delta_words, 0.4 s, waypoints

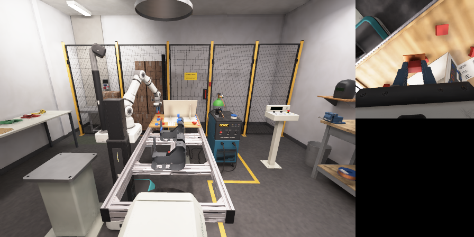R -252 478 1841, 0 100 1, 51 -1 86, 27. Base. Camera 638, 0 30 96, 100 0 0

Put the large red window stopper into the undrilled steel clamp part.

R right 7 up 35 near 148 ccw 6 close 27 B500500500
